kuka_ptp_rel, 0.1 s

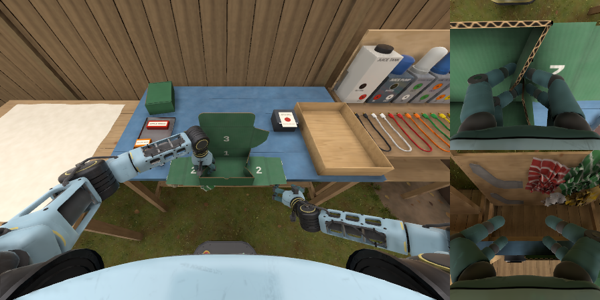R joints 20 66 -83 112 -26 -48 15, 389 -281 756, 71 -1 -70, 1 100 0, 57, tips 19 -36 119, 19 37 119, -19 37 119, -19 -37 119. L joints 52 27 -75 87 57 -84 -34, 461 93 823, 0 -1 -100, 2 100 -1, 0, tips 18 -6 122, 19 -19 129, -19 -6 126, -19 7 125. Torso joints 753. Base. Head 0 54. Camera 123 -1 1444, 58 0 -81, 0 -100 0

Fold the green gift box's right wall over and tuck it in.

R: PTP_REL {A1 0.66, A2 2.85, A3 0.36, A4 3.23, A5 2.17, A6 0.35, A7 -1.00}
R: GRIP(56.8)
